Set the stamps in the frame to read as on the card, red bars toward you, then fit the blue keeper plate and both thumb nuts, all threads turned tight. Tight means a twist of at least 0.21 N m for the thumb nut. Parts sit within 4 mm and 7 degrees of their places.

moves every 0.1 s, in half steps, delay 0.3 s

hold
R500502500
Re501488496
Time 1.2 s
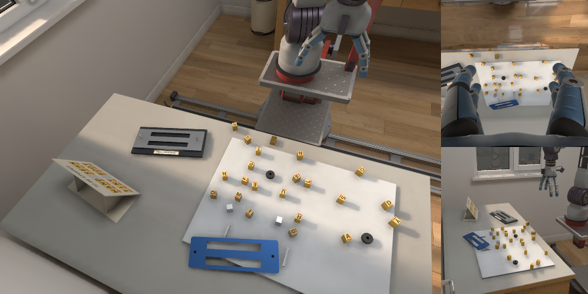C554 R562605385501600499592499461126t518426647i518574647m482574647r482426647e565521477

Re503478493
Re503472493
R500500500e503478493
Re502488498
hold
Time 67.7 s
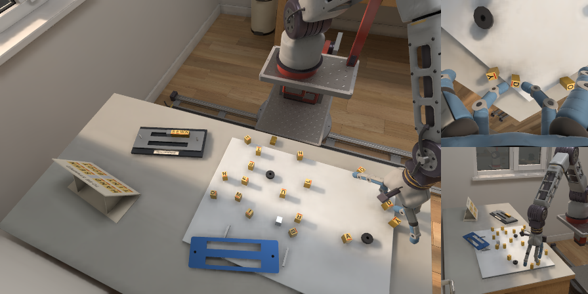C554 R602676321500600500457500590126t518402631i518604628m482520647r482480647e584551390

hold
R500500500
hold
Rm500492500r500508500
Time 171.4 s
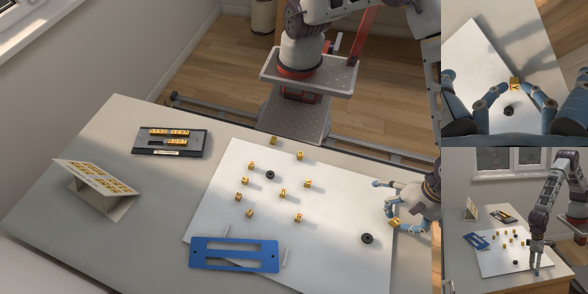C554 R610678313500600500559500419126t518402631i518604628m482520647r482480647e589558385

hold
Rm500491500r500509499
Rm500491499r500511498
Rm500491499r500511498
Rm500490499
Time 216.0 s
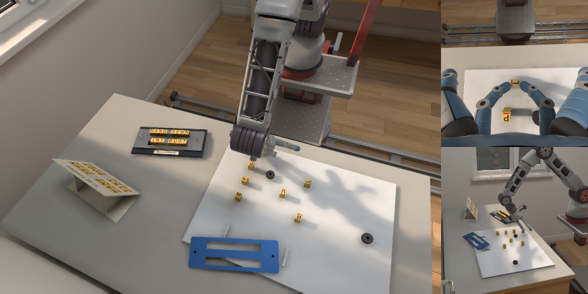C554 R523674373522584550592500461126t518402632i518604628m482517649r482486648e533549396

R500504500
R500504500
R500504498
R499504496
R499504496
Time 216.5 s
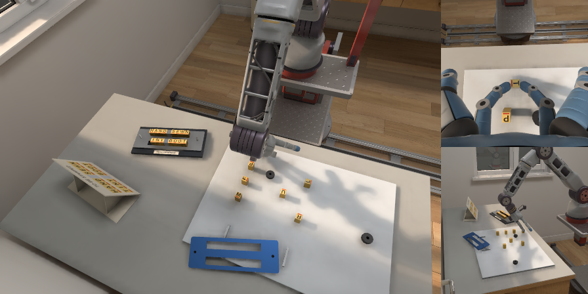C554 R523675373522584550592500460126t518402632i518604628m482517649r482486648e533549396

hold
hold
hold
hold
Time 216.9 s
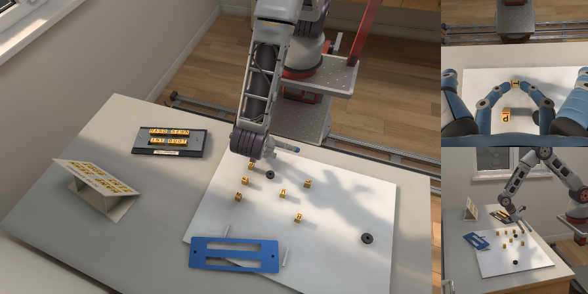C554 R523676373522584550592500460126t518402632i518604628m482517649r482486648e533550396

hold
Rt500502502m500501500r500499500
hold
Rr500499500
Rt500499500m500502500r500498500
Rt500498499
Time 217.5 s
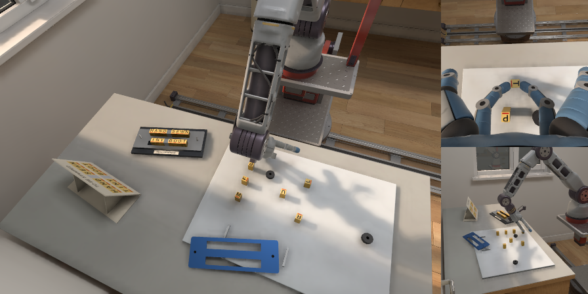C554 R523676373522584550592500460126t518403633i518604628m482517649r482485648e533550396

Rt500497498
Rt500496496
Rt500496496m500502499r500498499
Rt500497497r500498500
Rt500501501
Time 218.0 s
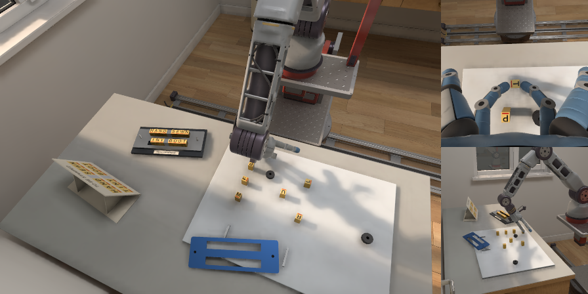C554 R523676373522584550592500460126t518402633i518604628m482519649r482483648e533550396

Rr500499500
Rr500499500
R500498500t500500501
R500488500t500499499
R500476500498500500500t500497497
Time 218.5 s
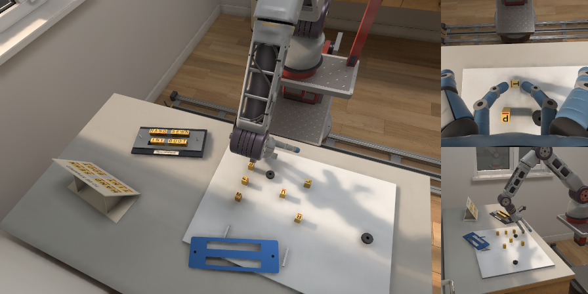C554 R523676373522584550592500460126t518400631i518604628m482521648r482481648e533550396

R500474502489500506500t500497497
R503482506479500509500t500498498
R505492507474498512500t500501501
R505498507470498513500t500501501
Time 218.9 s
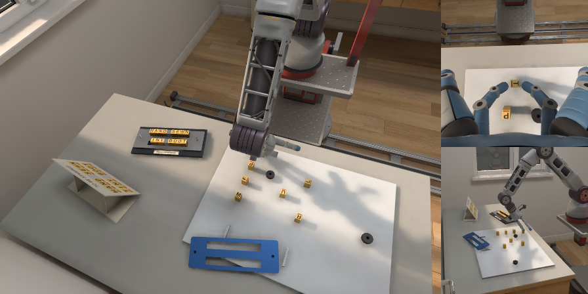C554 R523672373520586548592500460126t518398629i518604628m482521648r482480648e534547399

R505500509468498513500t500501501
R503502510468498513500
R503504508470498513500
R505504507472500512500
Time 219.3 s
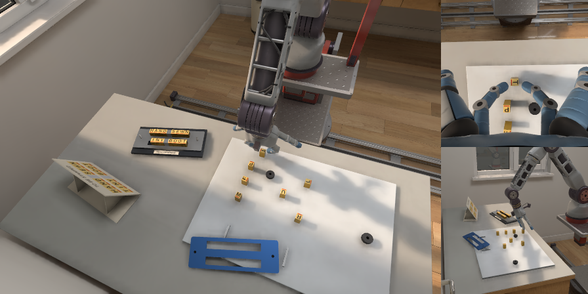C554 R524671374513594531592500461126t518398630i518604628m482521648r482480648e538540406

R505504507474500512500
R503502506479498509500
R501502504485498506500
R500502502488500504500
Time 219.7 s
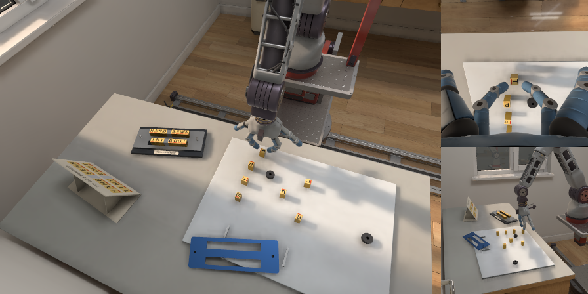C554 R524672375504599511592500462126t518398630i518604628m482521648r482480648e542532415

hold
hold
hold
hold
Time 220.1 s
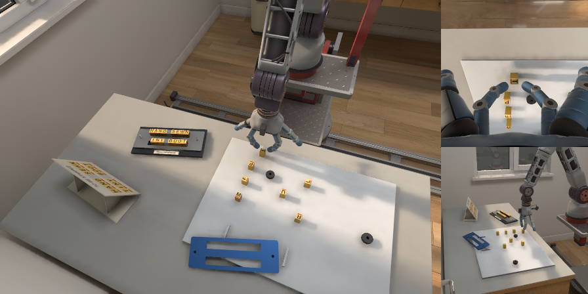C554 R524673375500600500593500463126t518398630i518604628m482521648r482480648e544530419

hold
R500506500m500499499r500500499
R500512502
R500520502m500499499
R500522502
R500520500
R500514500
